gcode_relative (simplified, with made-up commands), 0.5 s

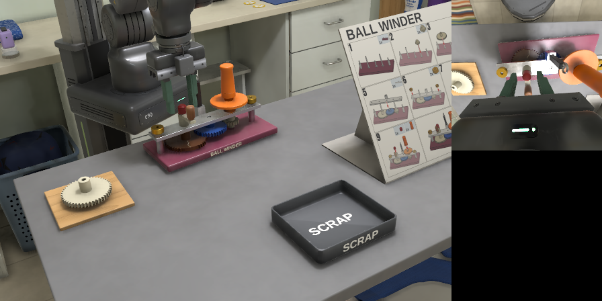R 453 -209 113, 0 0 -100, 31 95 0, 42. Camera 1176 -895 543, -58 65 -48, 77 63 -7

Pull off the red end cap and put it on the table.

G91 G1 X-0.1 Y0.4 Z-5.6 A0.0 B0.0 C0.0 S2.2
